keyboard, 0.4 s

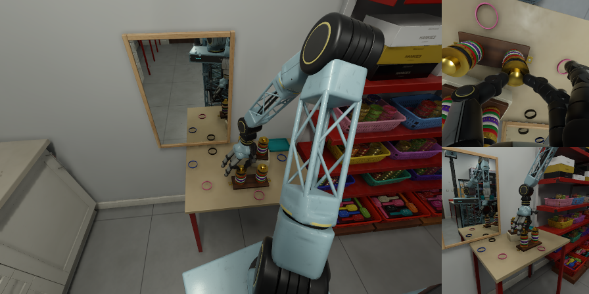R 112 800 655, -5 100 -2, -96 -5 -26, 23, tips 0 -24 175, 30 95 176, 0 23 177, -30 95 176. Base. Camera 956, 0 71 71, 100 0 0

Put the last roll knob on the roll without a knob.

> d1 s1 e46 l1 x15
